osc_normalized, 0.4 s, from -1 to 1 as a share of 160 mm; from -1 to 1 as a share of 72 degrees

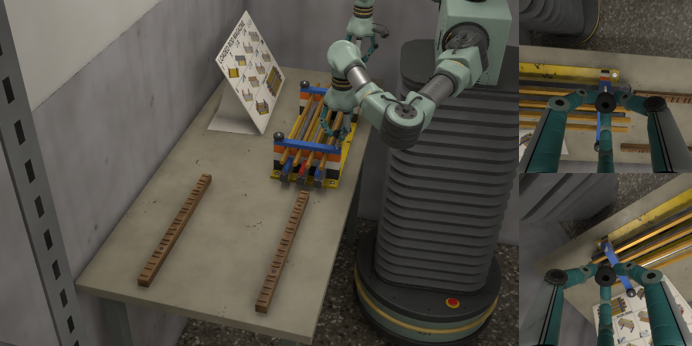R 340 -23 228, 0 -1 -100, 90 45 0, 27, tips 0 -21 146, 19 11 146, -18 11 146. L 365 322 159, 0 0 -100, -49 87 0, 26, tips 0 21 146, 19 -10 146, -18 -9 147. Base. Camera 281 1864 1119, 16 -79 -58, -98 -20 0

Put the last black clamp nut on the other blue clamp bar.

[-0.013, 0.013, -0.337, 0.002, 0.004, 0.170, 0.83, 0.000, 0.000, 0.000, -0.005, 0.006, -0.001, 0.000, -0.006, 0.000, 0.005, -0.003, -0.018, 0.000, 0.000, 0.000, 0.84, 0.000, 0.000, 0.000, 0.000, 0.000, 0.000, 0.000, 0.000, 0.000, 0.000, 0.000, 0.000]
